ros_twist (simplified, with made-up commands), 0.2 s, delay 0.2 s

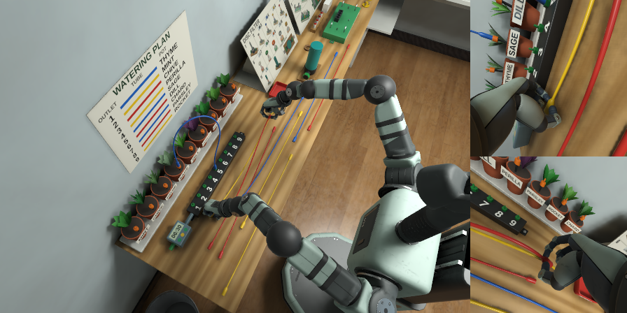R 596 -340 115, -13 19 -97, 97 -19 -16, 1, tips 13 29 90, 20 46 92, 6 38 53, -8 35 47. L 629 121 0, 7 33 -94, -99 17 -1, 4, tips 14 -27 90, 15 -50 92, 5 -37 62, -8 -34 56. Base. Camera 371 397 1151, 23 -42 -88, -89 -46 -1

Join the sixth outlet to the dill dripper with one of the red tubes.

right_twist: {linear: {x: 0.000, y: 0.000, z: 0.000}, angular: {x: 0.00, y: 0.00, z: 0.00}}
right_gripper: {position: 0.000}
right_thumb: {thumb_x: 0.000, thumb_y: 0.000, thumb_z: 0.000}
right_index: {index_x: 0.000, index_y: 0.000, index_z: 0.000}
right_middle: {middle_x: 0.000, middle_y: 0.000, middle_z: 0.000}
right_ring: {ring_x: 0.000, ring_y: 0.000, ring_z: 0.000}
left_twist: {linear: {x: -0.004, y: 0.002, z: 0.001}, angular: {x: 0.00, y: 0.00, z: 0.00}}
left_gripper: {position: 0.000}
left_thumb: {thumb_x: 0.005, thumb_y: -0.011, thumb_z: -0.013}
left_index: {index_x: 0.006, index_y: 0.006, index_z: -0.014}
left_middle: {middle_x: 0.000, middle_y: 0.001, middle_z: -0.011}
left_ring: {ring_x: 0.000, ring_y: -0.001, ring_z: -0.008}
cmd_vel: {linear: {x: 0.000, y: 0.000}, angular: {z: 0.00}}
